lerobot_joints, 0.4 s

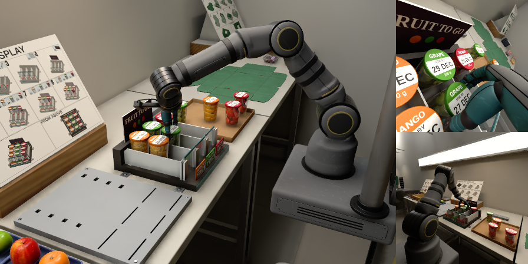R joints -14 34 24 83 -49 84 118, 499 141 894, -3 -3 -100, 35 -94 2, 65, tips 13 1 104, 18 78 105, 3 78 105. Torso joints 455. Base. Camera 8 1035 1401, 37 -82 -45, -91 -42 2
{"j1.pos": -13.9, "j2.pos": 33.8, "j3.pos": 24.1, "j4.pos": 83.2, "j5.pos": -49.4, "j6.pos": 83.9, "j7.pos": 118.4, "grip.pos": 81, "thumb_x.pos": 12.8, "thumb_y.pos": 0.5, "thumb_z.pos": 104.3, "index_x.pos": 18.0, "index_y.pos": 78.2, "index_z.pos": 105.2, "middle_x.pos": 3.1, "middle_y.pos": 78.4, "middle_z.pos": 105.0, "t1.pos": 455.4, "forward.pos": 0.0, "left.pos": 0.0, "turn_left.pos": 0.0}

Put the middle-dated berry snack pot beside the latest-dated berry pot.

{"j1.pos": -11.4, "j2.pos": 28.7, "j3.pos": 23.4, "j4.pos": 83.3, "j5.pos": -46.7, "j6.pos": 87.3, "j7.pos": 115.4, "grip.pos": 82, "thumb_x.pos": 13.0, "thumb_y.pos": 0.4, "thumb_z.pos": 104.2, "index_x.pos": 17.9, "index_y.pos": 78.5, "index_z.pos": 105.2, "middle_x.pos": 3.0, "middle_y.pos": 78.4, "middle_z.pos": 105.0, "t1.pos": 455.4, "forward.pos": 0.0, "left.pos": 0.0, "turn_left.pos": 0.0}
